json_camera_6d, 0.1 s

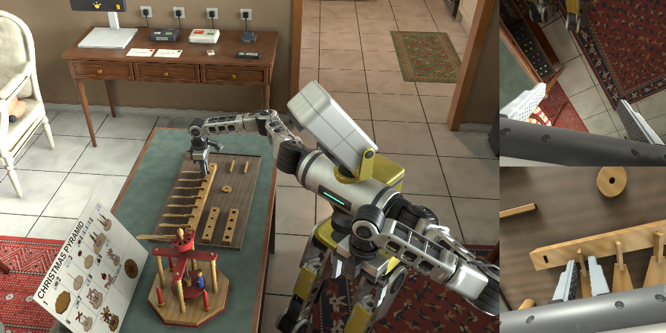R -188 16 2059, 8 80 59, -15 60 -79, 19. L 257 287 1188, 2 80 60, 69 43 -59, 110. Base. Camera 2097, -2 -80 -60
{"right": {"position": [-0.188, 0.016, 2.059], "rotation": [0.986, 0.023, -0.165, -0.146, 0.596, -0.789], "gripper": 0.019}, "left": {"position": [0.257, 0.287, 1.188], "rotation": [0.724, -0.423, 0.545, 0.690, 0.425, -0.586], "gripper": 0.110}, "base": [0.000, 0.000, 0.000]}

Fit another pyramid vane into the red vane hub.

{"right": {"position": [-0.187, 0.018, 2.061], "rotation": [0.986, 0.025, -0.165, -0.147, 0.597, -0.789], "gripper": 0.019}, "left": {"position": [0.257, 0.287, 1.188], "rotation": [0.724, -0.424, 0.545, 0.690, 0.425, -0.586], "gripper": 0.110}, "base": [0.000, 0.000, 0.000]}
